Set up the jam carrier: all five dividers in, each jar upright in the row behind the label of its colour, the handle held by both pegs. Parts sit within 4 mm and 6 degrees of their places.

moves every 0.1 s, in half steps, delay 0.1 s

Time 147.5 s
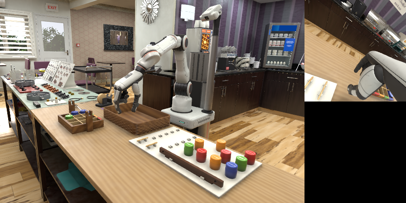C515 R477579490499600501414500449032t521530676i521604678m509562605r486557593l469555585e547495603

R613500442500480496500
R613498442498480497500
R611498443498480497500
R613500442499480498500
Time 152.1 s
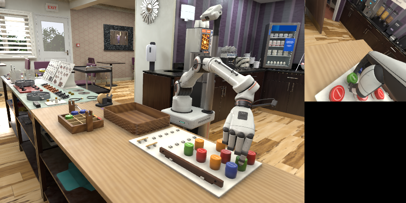C515 R591605431500600500457500410020t521537676i522596678m509562603r486557592l470556582e577526563

Ri501487497m500500495r500500496l501501496
R501490502r500500496
R501482502i502486497m500500496r499501496l500501497
R499468503m500500496r499501496l500501497
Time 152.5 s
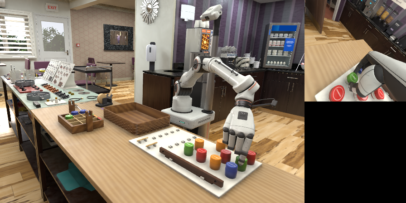C515 R591604431500600500457500410019t521539676i521597678m509562597r486557586l470557578e577526563

R499458503
R498444501m500500496r500501496l500501497
R499442503
R499450503m500501497r500501497l500501497
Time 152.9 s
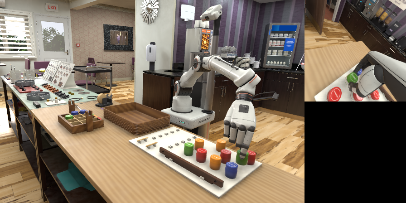C515 R591595431500600500457500410019t521539676i522597678m509562592r486558582l469559574e577525564

R501466502m500502498r500502498
R501482502
hold
hold
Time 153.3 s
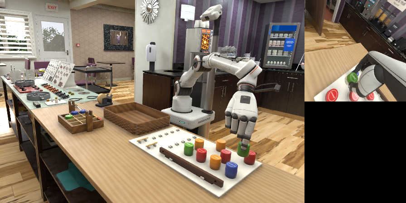C515 R591589431500600500457500409020t521539676i522597678m509563589r486560579l469559572e577525564

hold
R499496503
R496486505
R493468507500502500500
R474450518500506500500
R447442535500508500500
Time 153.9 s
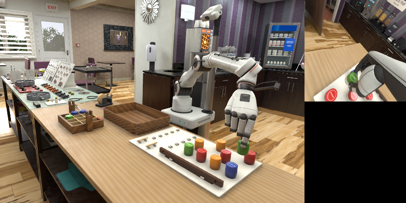C515 R590585432501600500456500410020t521539676i522597678m509563589r486560579l469559572e576523566

R417444551500510500500
R402456563500512500500
R394474568500514500500
R395486567500516500500
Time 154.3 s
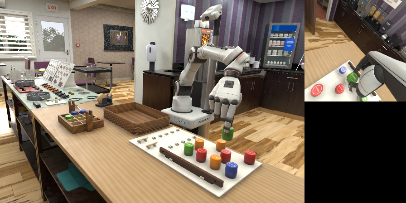C515 R571575443501600499449500414020t521539676i522597678m509563589r486560579l469559572e568508579

R390492570503518501500
R392494569503518501500
R391496567503518501500
R391498567501518502500
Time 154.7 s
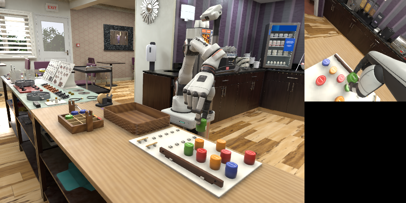C515 R547574457502600499438500421020t521539676i522597678m509563589r486560579l469559572e561499591

R391498567501520502500
R392498569501522502500
R394498568503522501500
R391498567504522502500
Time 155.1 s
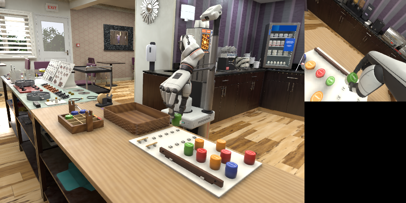C515 R524574471502600498427500432020t521539676i522597678m509563589r486560579l469559572e556494601

R391496567502522503500
R390498570501522502500
R394498568501522502500
R394498565501522502500
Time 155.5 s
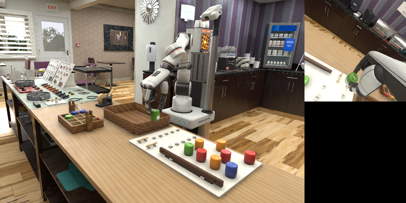C515 R500574486502600498417500444020t521539676i522597678m509563589r486560579l469559572e553492607

R391496567501522502500
R391496567501522502500
R391498567502524503500
R389498568502524503500
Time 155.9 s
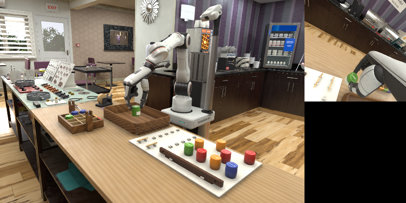C515 R476574500502600498409501459020t521539676i522597678m509563589r486560579l469559572e548492610

R391496567501522502500
R393496566501520502500
R391498567501522502500
R391498567501522502500
